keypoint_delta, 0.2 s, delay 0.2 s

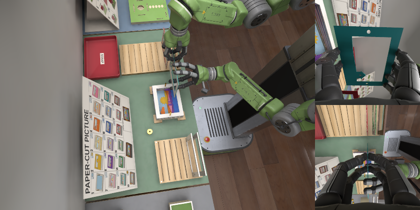R 99 709 484, 0 100 0, 99 0 14, 0, tips 19 -5 146, 18 6 146, -18 6 145, -18 -5 145. L 108 773 413, -99 -1 -13, 0 -100 2, 125, tips 18 71 147, 18 -69 147, -18 -69 146, -18 70 146. Base. Camera 941, 4 94 34, 100 -5 0

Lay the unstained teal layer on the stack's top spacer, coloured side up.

R500500499495501500504501502t500496500i500504500m500504500r500496500 L500500500500514501500484501t500484504i500530504m500531504r500466504 B500500500
